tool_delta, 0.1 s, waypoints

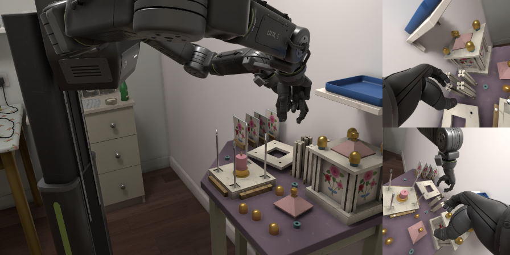R 210 275 744, 0 100 0, 48 0 88, 49, tips 12 8 104, 20 70 105, 5 70 105, -8 33 55, -18 32 50. L 272 366 930, 0 100 1, -97 -1 26, 36, tips 13 -15 105, 20 -64 106, 5 -63 105, -9 -34 56, -18 -33 50. Base. Camera 555, -2 37 93, 100 6 0

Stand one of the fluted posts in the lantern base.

R500500500t500500500i500500500m500500500r500500500l500500500 L494486509501500484499t500500499i500500500m500500500r500500500l501500499 B500501500
